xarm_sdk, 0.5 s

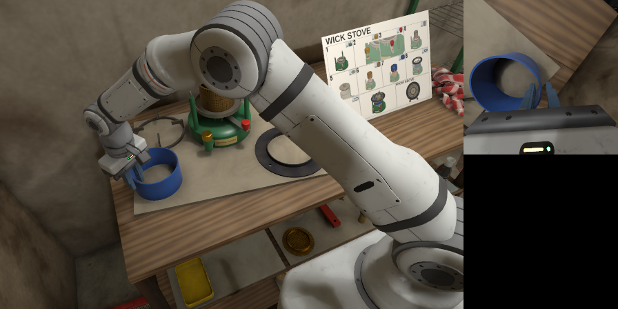R 546 412 85, 1 0 -100, -56 83 -1, 20. Base. Camera -30 349 697, 65 -24 -72, -39 -92 -5
arm.set_servo_cartesian([545.6, 411.8, 84.8, -179.7, 0.6, -145.8])
arm.set_gripper_position(158)
base.move(0.0, 0.0, 0.0)

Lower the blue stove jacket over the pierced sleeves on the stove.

arm.set_servo_cartesian([545.5, 411.9, 84.9, -179.7, 0.6, -145.3])
arm.set_gripper_position(3)
base.move(-0.2, 0.0, 0.0)
